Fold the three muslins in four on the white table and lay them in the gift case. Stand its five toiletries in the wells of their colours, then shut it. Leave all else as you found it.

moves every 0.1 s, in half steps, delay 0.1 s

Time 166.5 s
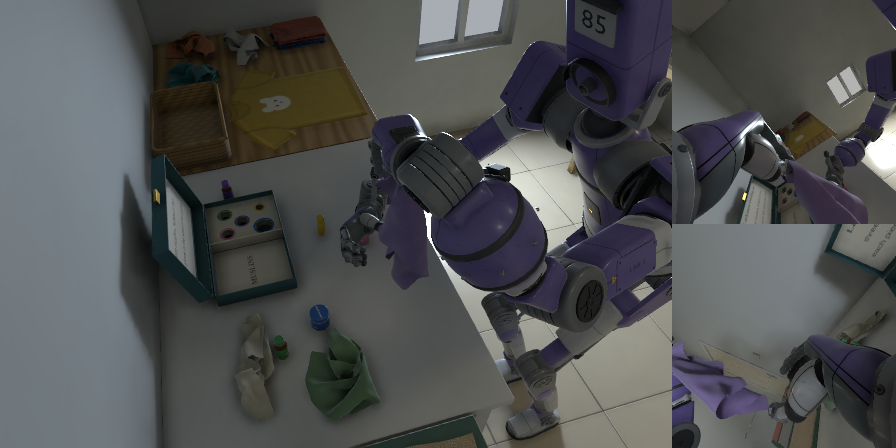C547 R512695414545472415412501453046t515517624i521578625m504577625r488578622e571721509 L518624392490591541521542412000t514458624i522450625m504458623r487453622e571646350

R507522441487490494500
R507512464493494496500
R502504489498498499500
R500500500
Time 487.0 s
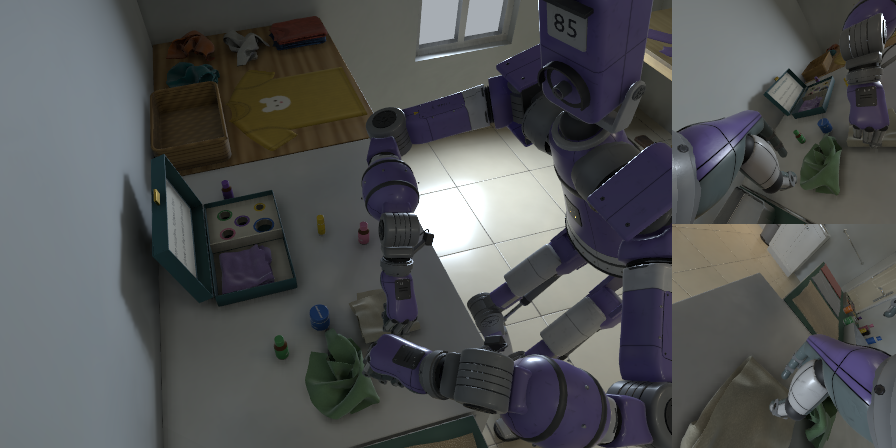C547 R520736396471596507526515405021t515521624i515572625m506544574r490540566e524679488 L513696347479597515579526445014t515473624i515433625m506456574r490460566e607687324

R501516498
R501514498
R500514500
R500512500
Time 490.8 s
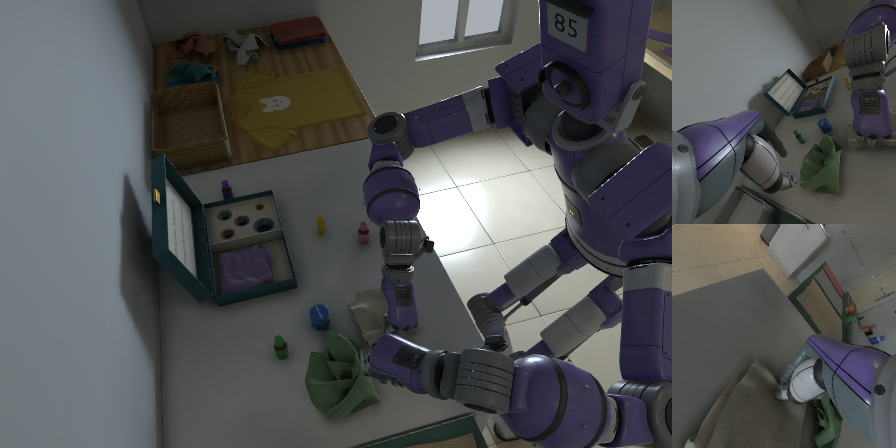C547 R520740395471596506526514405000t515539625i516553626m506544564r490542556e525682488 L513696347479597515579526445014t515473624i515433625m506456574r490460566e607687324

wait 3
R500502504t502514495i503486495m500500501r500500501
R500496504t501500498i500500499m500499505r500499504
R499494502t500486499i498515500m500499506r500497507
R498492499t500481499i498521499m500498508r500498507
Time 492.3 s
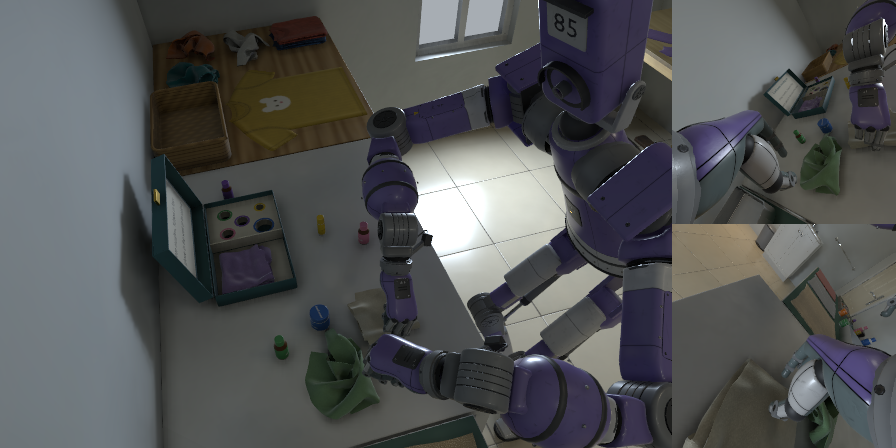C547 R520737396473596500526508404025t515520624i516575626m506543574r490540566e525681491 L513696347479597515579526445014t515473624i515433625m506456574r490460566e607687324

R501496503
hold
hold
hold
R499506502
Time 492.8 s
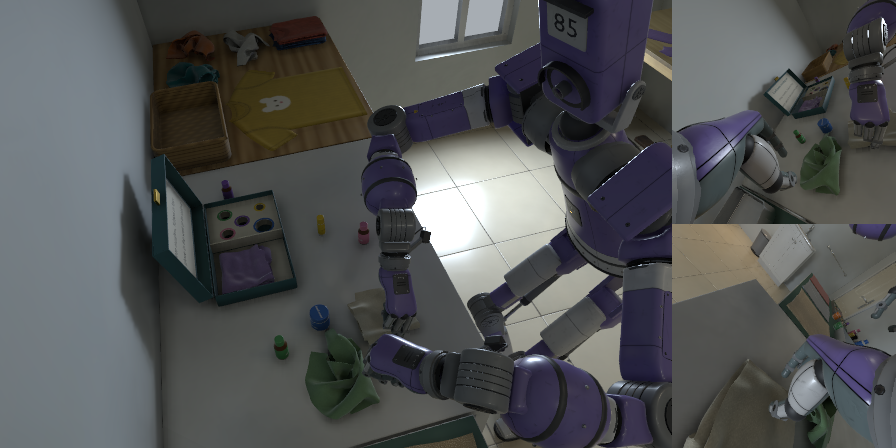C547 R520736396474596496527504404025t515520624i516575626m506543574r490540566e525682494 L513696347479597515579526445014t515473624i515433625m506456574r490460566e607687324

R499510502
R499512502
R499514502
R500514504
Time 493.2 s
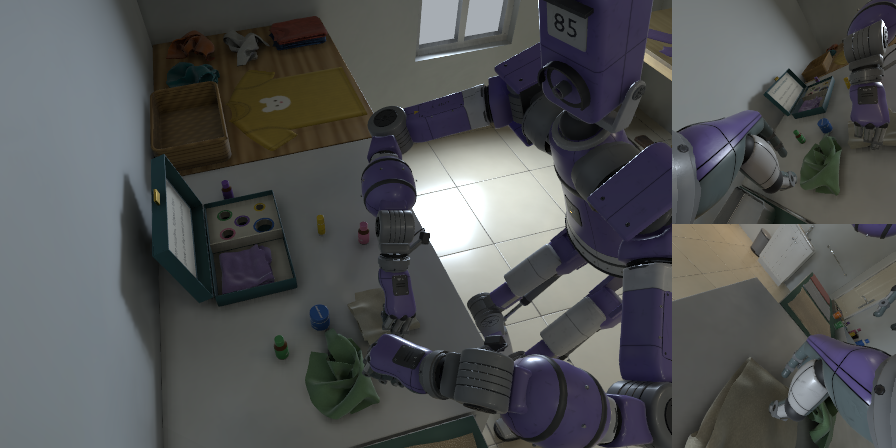C547 R520737396474597497526504404025t515520624i516575626m506543574r490540566e526683494 L513696347479597515579526445014t515473624i515433625m506456574r490460566e607687324

R500512504
R499512502
R500512500
hold
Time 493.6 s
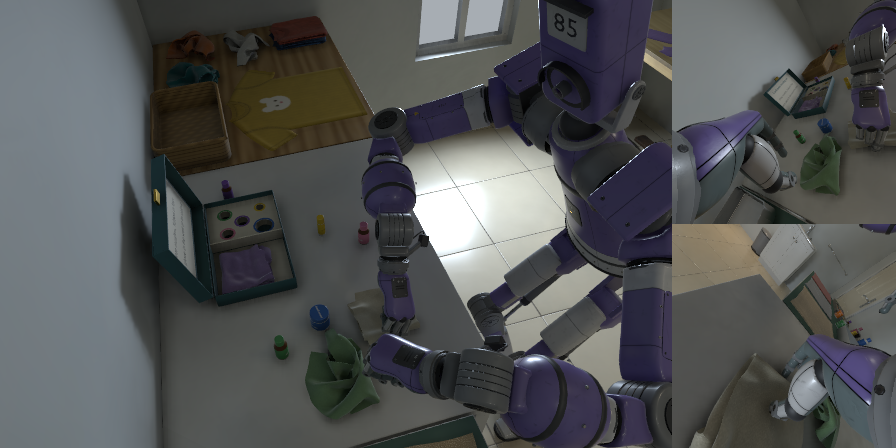C547 R520740397474596496527503404024t515520624i516574626m506543574r490540566e526684495 L513696347479597515579526445014t515473624i515433625m506456574r490460566e607687324

Ri500501500
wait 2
R499508502t500506500i500494500
Rt500510500i500490500
Rt500504499i500496499
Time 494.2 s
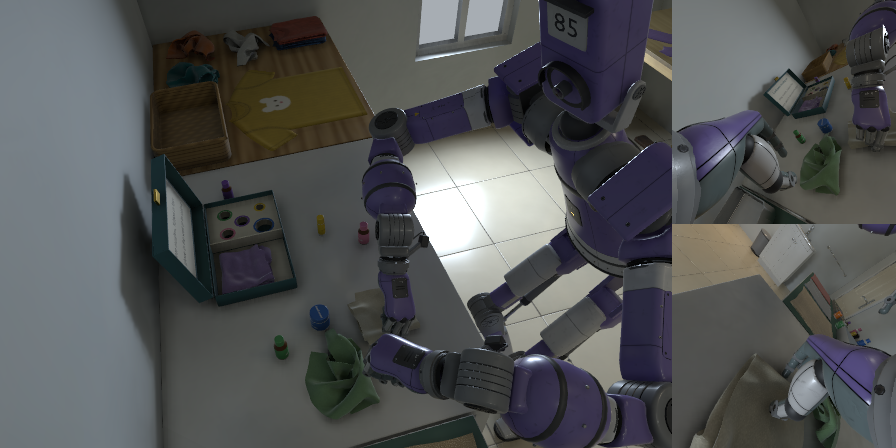C547 R520740397474596495527503404022t515521624i515573625m506543574r490540566e526684495 L513696347479597515579526445014t515473624i515433625m506456574r490460566e607687324

Rt500508498i501490498m500500497r500500498
R500508504t501510497i502488497r500500497
Rm500500497r500500497
Rm500500497r500500497
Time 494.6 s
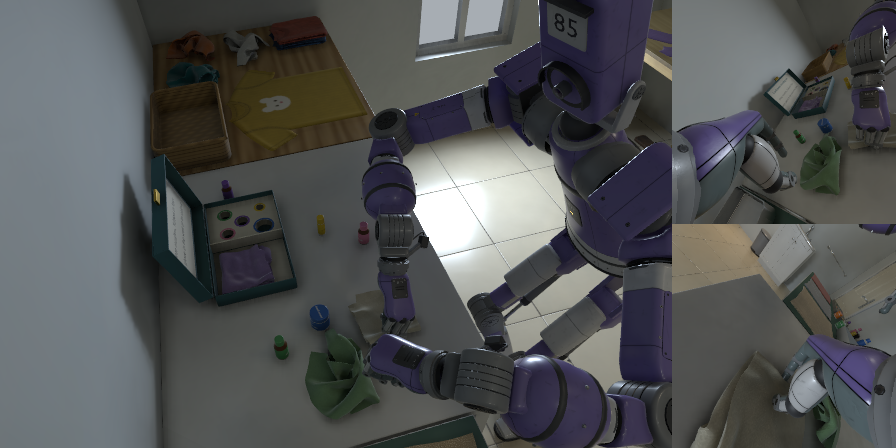C547 R520741397474596496527503404007t515531623i515563624m507543572r490540564e526684495 L513696347479597515579526445014t515473624i515433625m506456574r490460566e607687324

Rt500503500m500500497r500500497
Ri500498500m500500497r500500497
Rt500502500i500497500m500500497r500500497
Rt500503500i500496500m500500497r500501497
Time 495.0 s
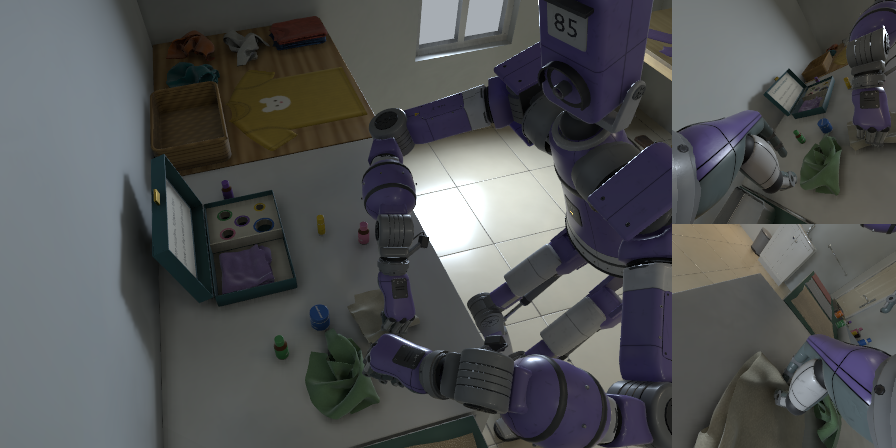C547 R520741397474596496527503404000t516536622i516558623m507544568r490540560e526684495 L513696347479597515579526445014t515473624i515433625m506456574r490460566e607687324

Rt500504499m500500497
Rt500504500m500500497r500501498
Rt500501500i500499500m500501498r500501499
Rt500499501i500501501m500501500r500502500
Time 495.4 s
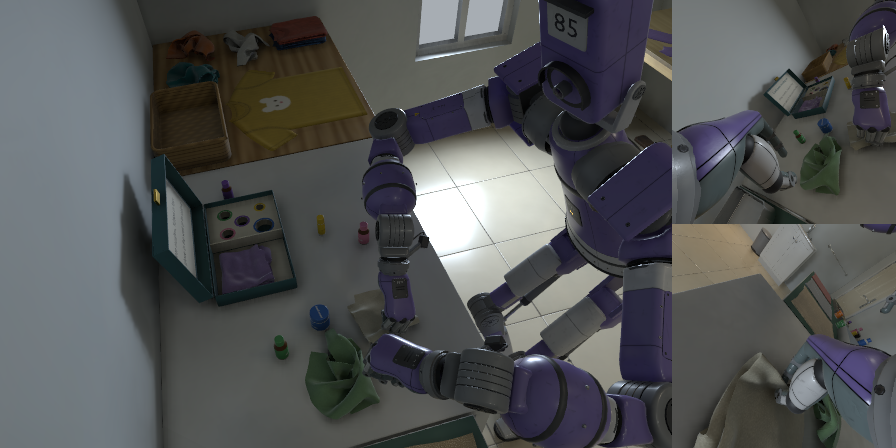C547 R520741397474596496527503404000t515538622i516556623m507544564r490541557e526684495 L513696347479597515579526445014t515473624i515433625m506456574r490460566e607687324

Rt500498501m500500502r500501502
Rt500498501i499502501m500500504r500500503
Rt500498501m500500504r500499503
Rm499500504r500499503
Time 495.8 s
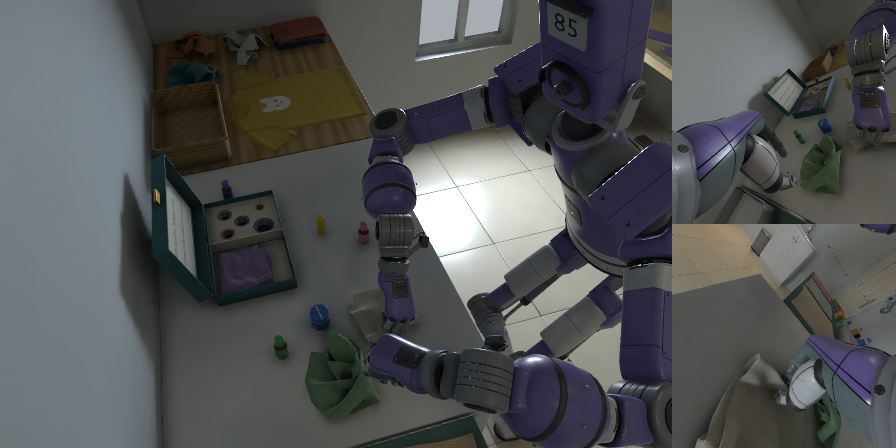C547 R520741397474596496527503404000t515536623i516557624m507544566r490542559e526684495 L513696347479597515579526445014t515473624i515433625m506456574r490460566e607687324

Rt501502500i500499500r500499503
Rt501507498i501494498m500500501r500500501
Rt501510497i501491497m500500497r500501497
Rr500500497
Rm500500497r500500497
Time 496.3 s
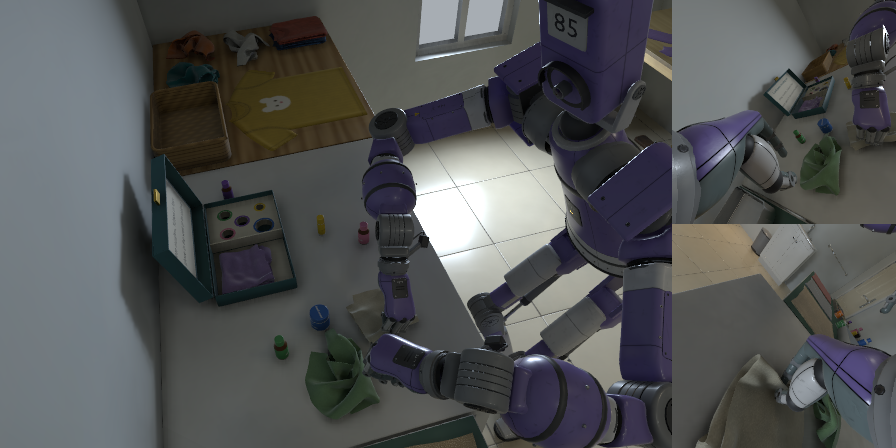C547 R520741397474596496527503404000t515538623i516555624m506544568r490542561e526684495 L513696347479597515579526445014t515473624i515433625m506456574r490460566e607687324

Rm500500497r500501497
hold
Rm500501498
hold
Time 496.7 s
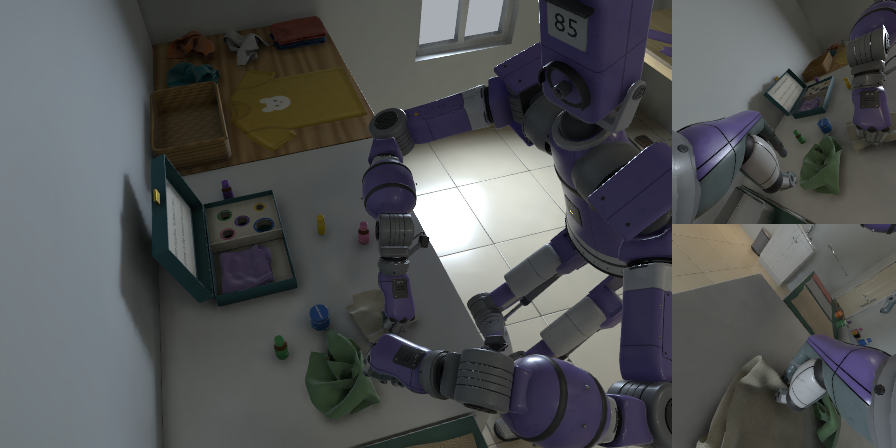C547 R520741397474596496527504404000t515538623i516555624m506545564r490543556e526684495 L513696347479597515579526445014t515473624i515433625m506456574r490460566e607687324

hold
Rm500500499
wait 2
R499498502
R498490503
R498482503t501507498i501494498
R500476504t501503499i500498500
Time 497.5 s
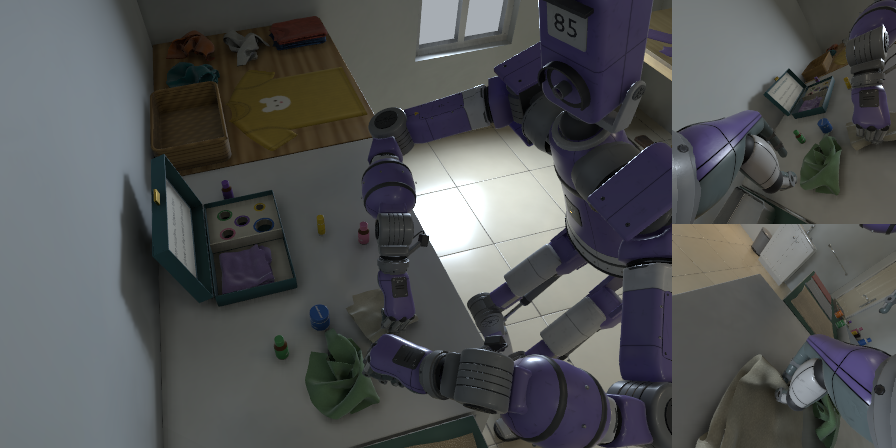C547 R519740397474596497526504404000t515539623i517554624m506545563r490543556e526684495 L512696347479597515579526445014t515473624i515433625m506456574r490460566e607687324

R498470506t501502499i500499500m500500501
R497468508t501502500m500499502r500500501
R498466511503502499500r500499502
R497462512504504500500m500500502
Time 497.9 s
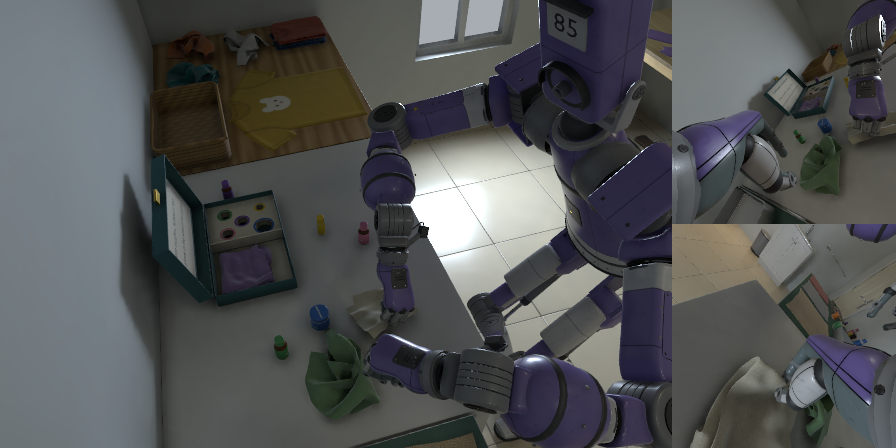C547 R519734399474596496526504404000t515539623i516555624m506545564r490543556e525681497 L513696347479597515579526445014t515473624i515433625m506456574r490460566e607687324

R496456514e492468512
R494454517503502499500t500503499i500498500
R493454519503504499500
R494452517502504501500i500497499
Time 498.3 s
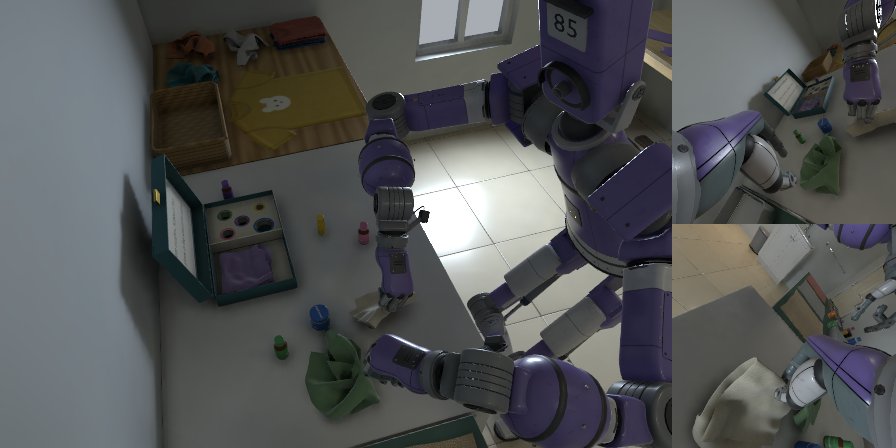C547 R518724402474596499524506403000t515539624i516555624m507545565r490542558e524675499 L513696347479597515579526445014t515473624i515433625m506456574r490460566e607687324

R494450517502504501500
R491450518502504501500
R488448518501506498500
R486444517501506498500
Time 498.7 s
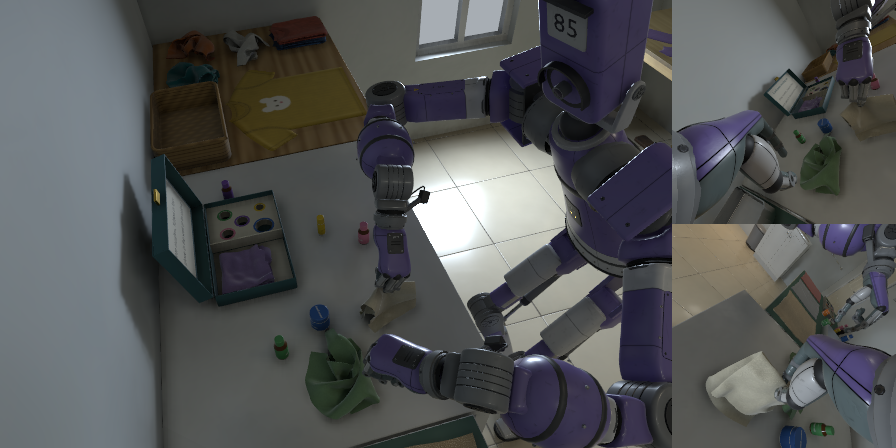C547 R516713406473596501521507403000t515539623i516555624m507545565r490542558e523669502 L513696347479597515579526445014t515473624i515433625m506456574r490460566e607687324

R485446519500506500500
R486448517500506500500e500466514
R491468511
hold
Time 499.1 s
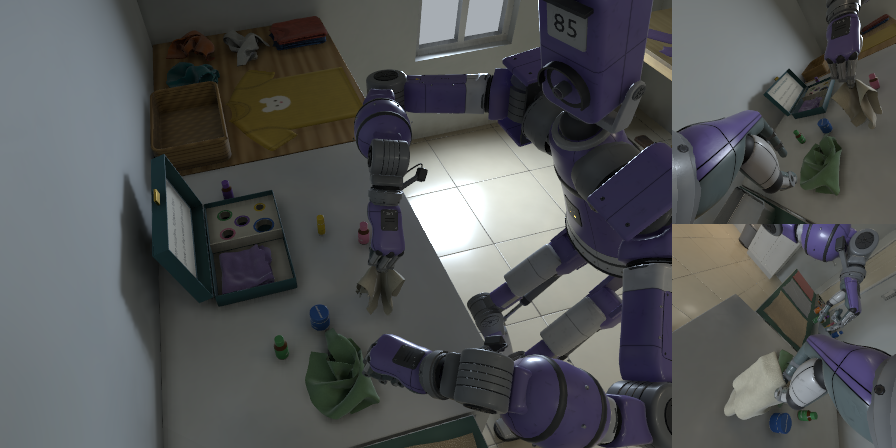C547 R514701410473596502517507402000t515539623i516555624m507545565r490542558e523662506 L512696347479597515579526445014t515473624i515433625m506456574r490460566e607687324

hold
hold
hold
hold
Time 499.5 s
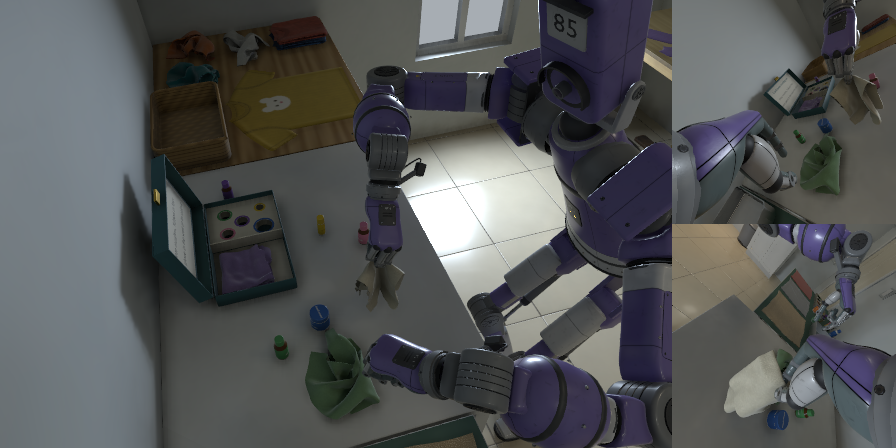C547 R513700411474596503516507402000t515539623i516555624m507545565r490542558e523661506 L512696347479597515579526445014t515473624i515433625m506456574r490460566e607687324

hold
hold
hold
hold
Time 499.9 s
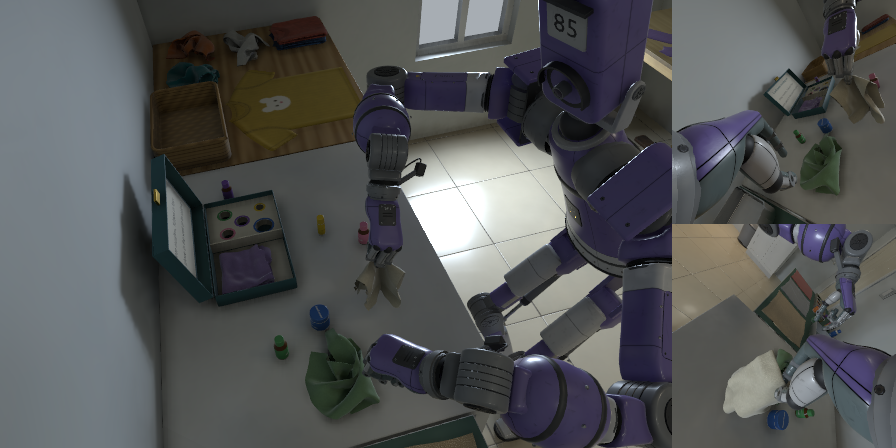C547 R513700411474596503516507402000t515539623i516555624m507545565r490542558e523661506 L513696347479597515579526445014t515473624i515433625m506456574r490460566e607687324

hold
hold
hold
hold
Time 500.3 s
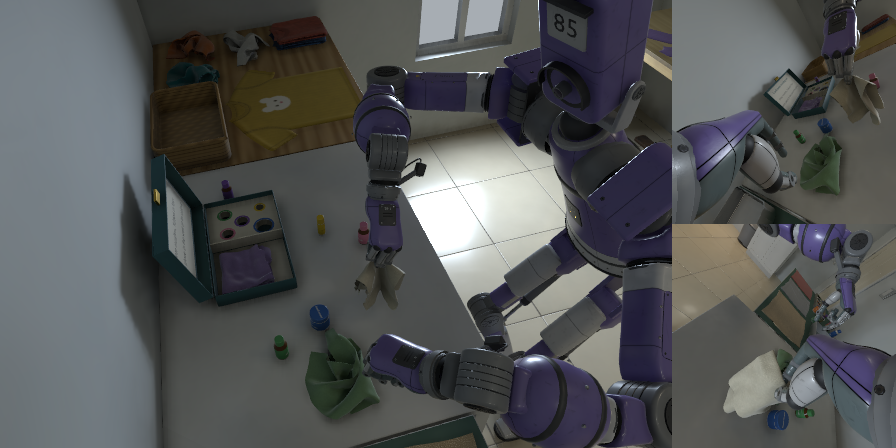C547 R513700411474596503516507402000t515539623i516555624m507545565r490542558e523661506 L513696347479597515579526445014t515473624i515433625m506456574r490460566e607687324

hold
hold
hold
hold
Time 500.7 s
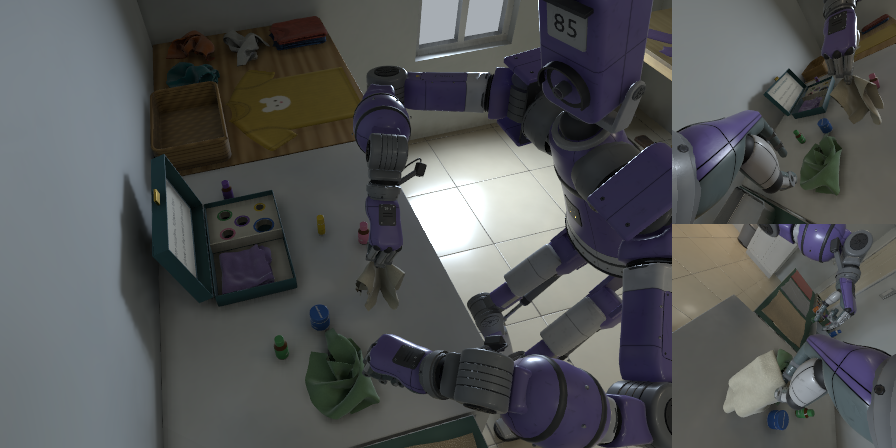C547 R513700411474596503516507402000t515539623i516555624m507545565r490542558e523661506 L513696347479597515579526445014t515473624i515433625m506456574r490460566e607687324

hold
hold
hold
hold
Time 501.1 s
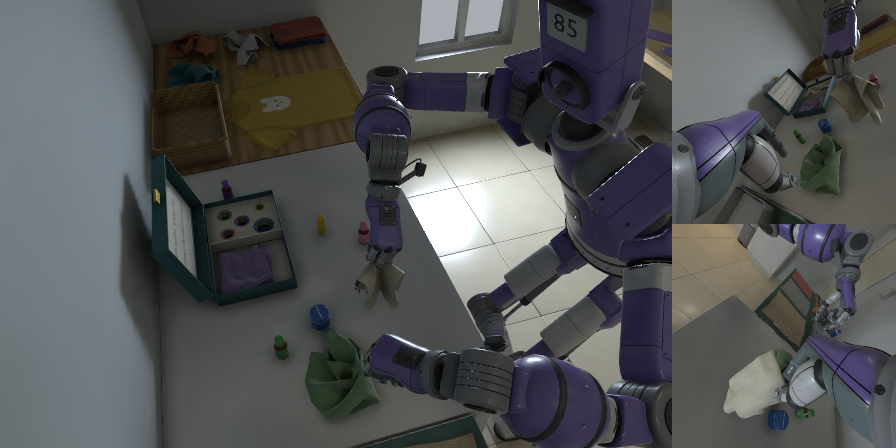C547 R513700411474596503516507402000t515539623i516555624m507545565r490542558e523661506 L513696347479597515579526445014t515473624i515433625m506456574r490460566e607687324

hold
hold
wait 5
R482484510497514501500
R461470520496528502500
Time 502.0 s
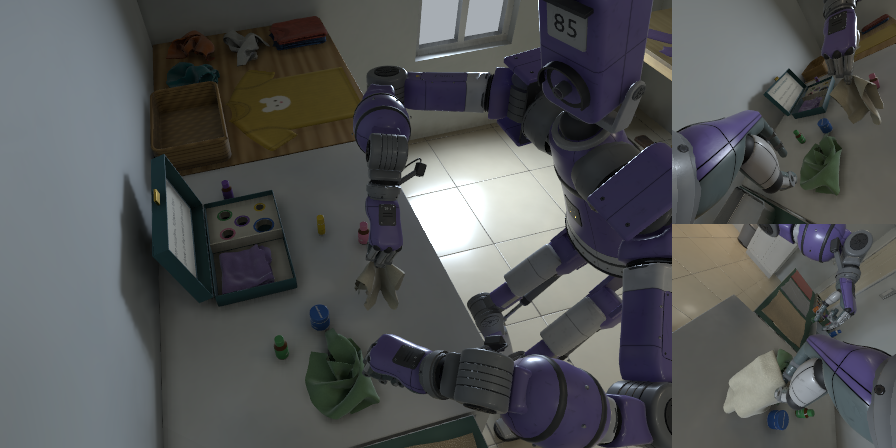C547 R513700411474596503516507402000t515539623i516555624m507545565r490542558e523661506 L513696347479597515579526445014t515473624i515433625m506456574r490460566e607687324

R454466523496530502500
R453468525496532500500
R453472525496532500500
R453474525496532500500
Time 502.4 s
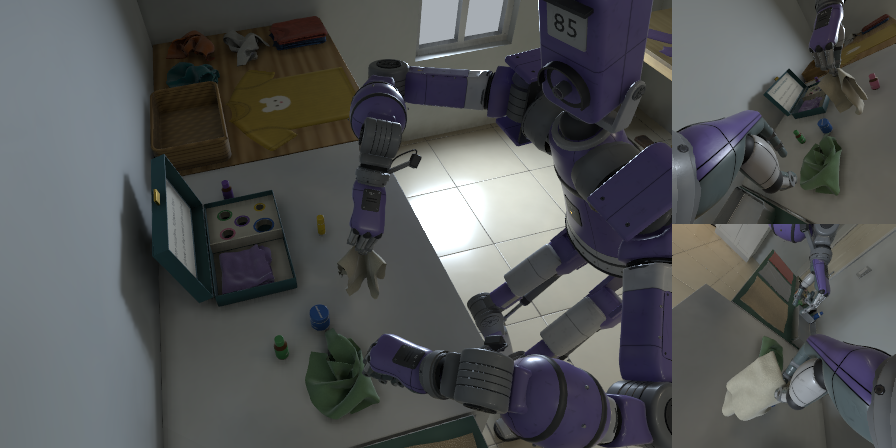C547 R504693416474596505494504400000t515539623i516555624m507545565r490542558e524658509 L513696347479597515579526445014t515473624i515433625m506456574r490460566e607687324

R452480523494532501500
R452488523496532502500
R452494523496532502500
R453498525497532505500
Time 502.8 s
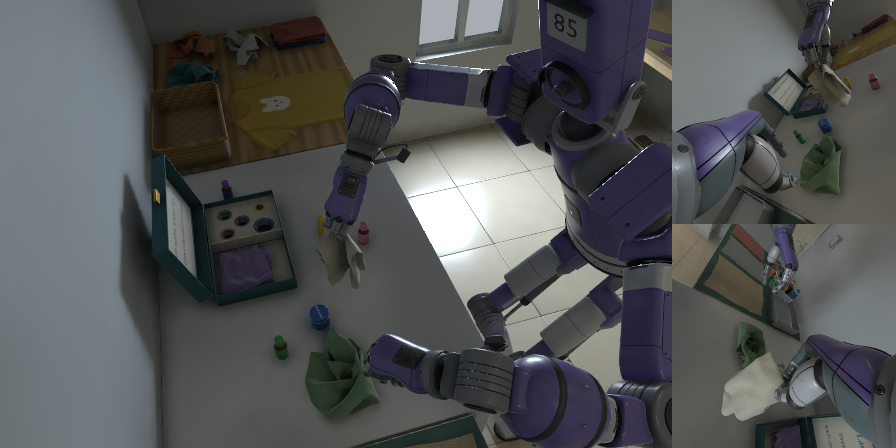C547 R493689421476597508470501405000t515539623i516555624m507545565r490542558e525657512 L513696347479597515579526445014t515473624i515433625m506456574r490460566e607687324

R452500526497532505500
R450500525497532505500e501494503
R452500523497530505500e500494500
R453500525497532505500e499498497
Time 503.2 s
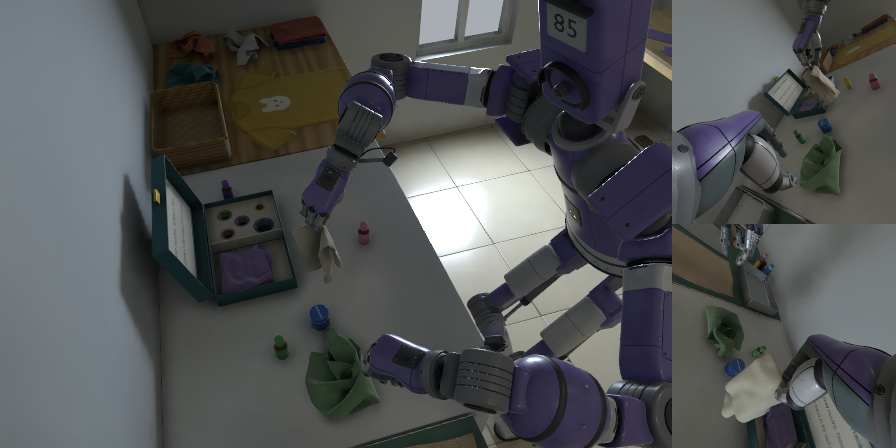C547 R482689427475596511448497415000t515539623i516555624m507545565r490542558e525656513 L512696347479597515579526445014t515473624i515433625m506456574r490460566e606687324

R450500525496532507500
R450502525496530507500t501504499i501496499
R450500525497532505500t501503499i501497499
R450500525497532505500
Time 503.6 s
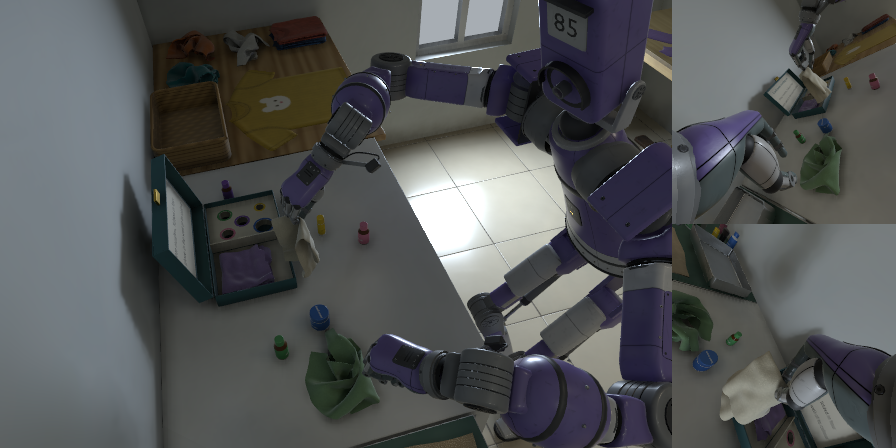C547 R472689432475596514429492430000t515539624i516555624m507545565r490542558e525657513 L513696347479597515579526445014t515473624i515433625m506456574r490460566e607687324

R449500527497532505500t501504499i500497499
R449500527497530505500
R449500524497530505500
R448500526494532506500t501505499i501496499
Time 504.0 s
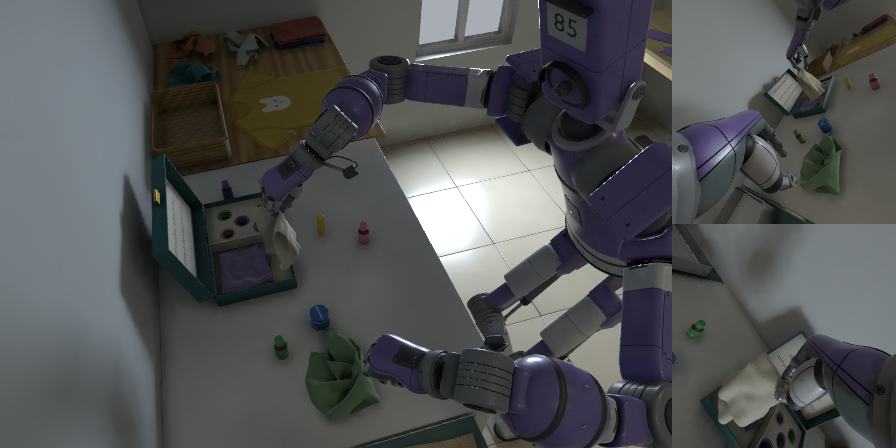C547 R460689438476595518415488449000t515539624i516555624m507545565r490542558e524657510 L513696347479597515579526445014t515473624i515433625m506456574r490460566e607687324

R449500527496532507500t501504499e495494482
R452500526497530505500i500497499
R469498515498518503500t501505498i500495498
Rt501506498i501494498m500500499r500501499
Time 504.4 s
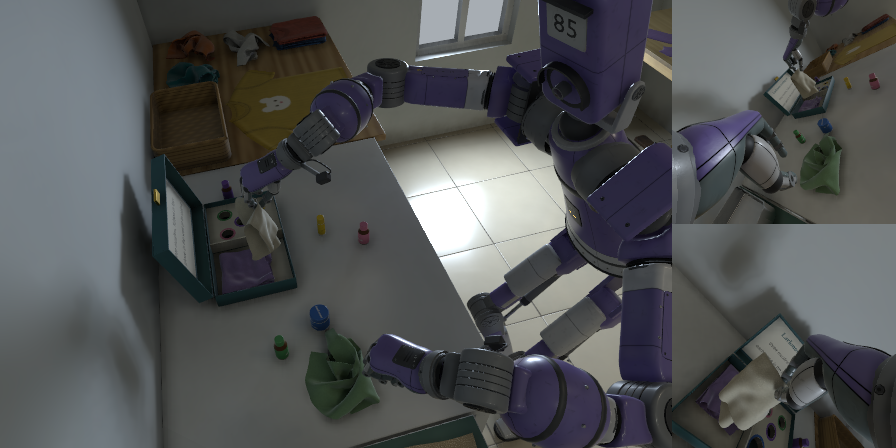C547 R449689444477595520406483471000t515539624i517555625m507545565r490542558e523657505 L513696347479597515579526445014t515473624i515433625m506456574r490460566e606687324

Rt501505499i501496499
Rt501504499i501497499
Ri500497499
Rm500500501r500499501
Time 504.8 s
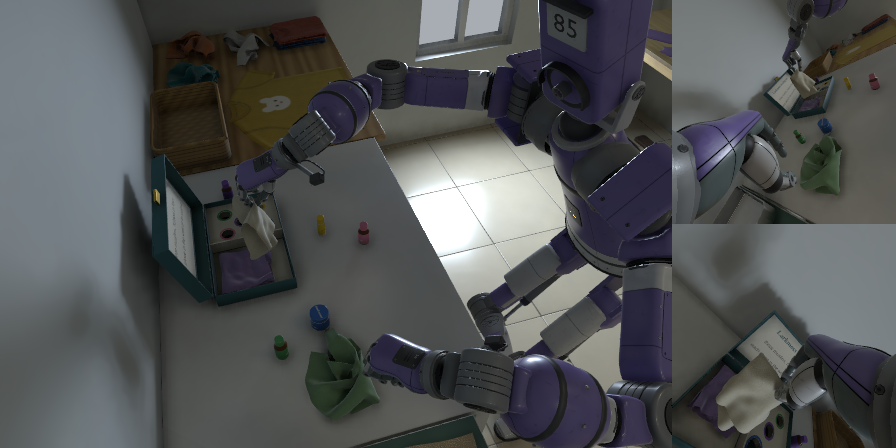C547 R448689445477595520405483474000t515539624i517554625m507545565r490543557e523657505 L513696347479597515579526445014t515473624i515433625m506456574r490460566e606687324

hold
hold
hold
hold
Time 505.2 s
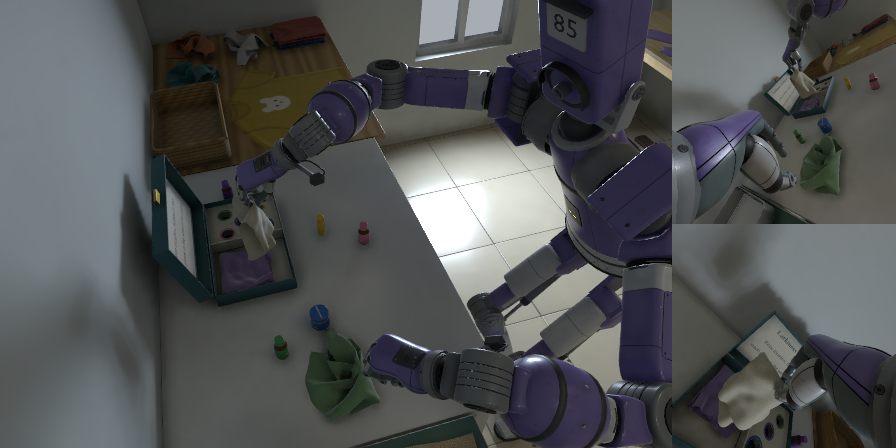C547 R448689445477595520405483473000t515539624i516554625m507545565r490542558e523657505 L513696347479597515579526445014t515473624i515433625m506456574r490460566e606687324

hold
hold
hold
hold
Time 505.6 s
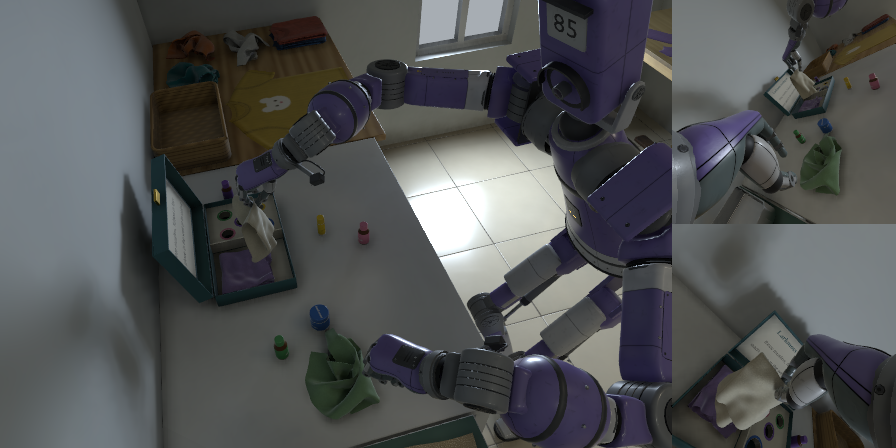C547 R448689445477595520405483473000t515539624i516554625m507545566r490542558e523657505 L513696347479597515579526445014t515473624i515433625m506456574r490460566e606687324

hold
hold
hold
hold
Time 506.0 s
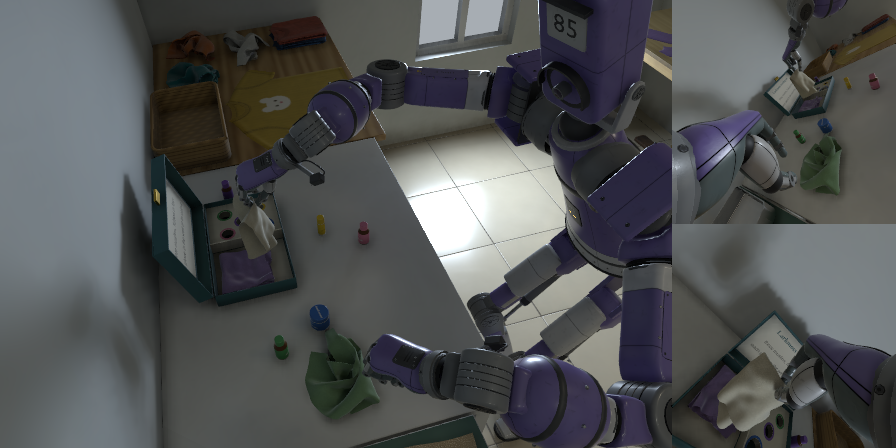C547 R448689445477595520405483473000t515539624i516554625m507545566r490542558e523657505 L513696347479597515579526445014t515473624i515433625m506456574r490460566e606687324

hold
hold
hold
hold
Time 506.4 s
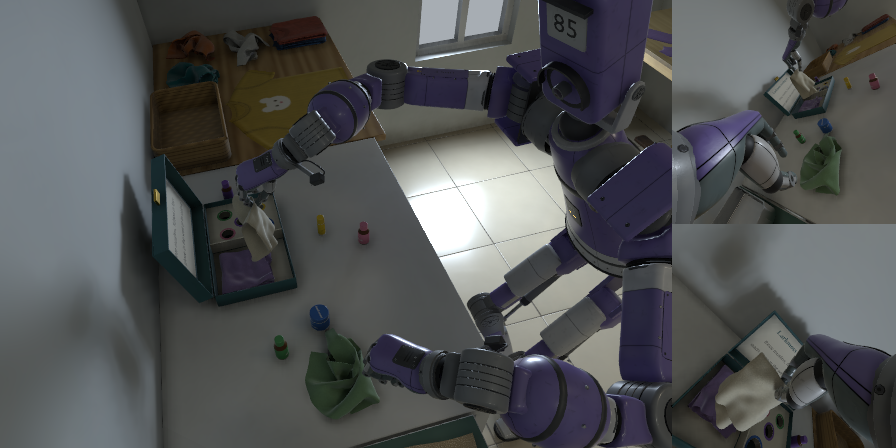C547 R448689445477595520405483473000t515539624i516554625m507545566r490542558e523657505 L513696347479597515579526445014t515473624i515433625m506456574r490460566e606687324

hold
hold
hold
hold
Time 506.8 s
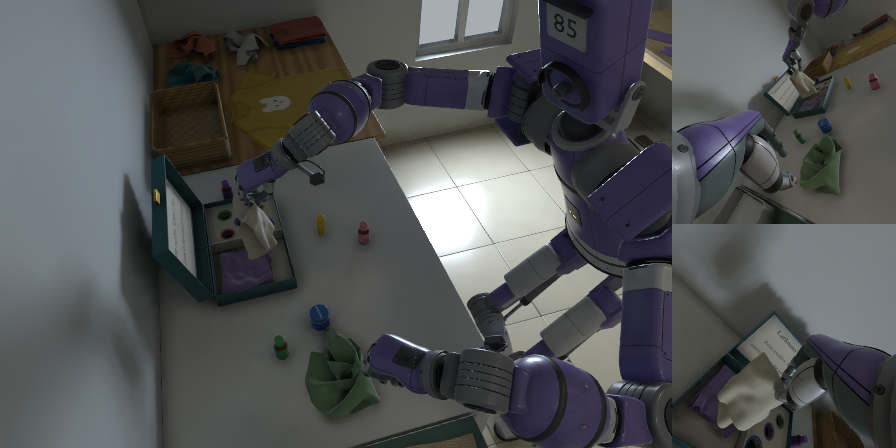C547 R448689445477595520405483473000t515539624i516554625m507545566r490542558e523657505 L513696347479597515579526445014t515473624i515433625m506456574r490460566e606687324

hold
hold
hold
R517500504501502498500
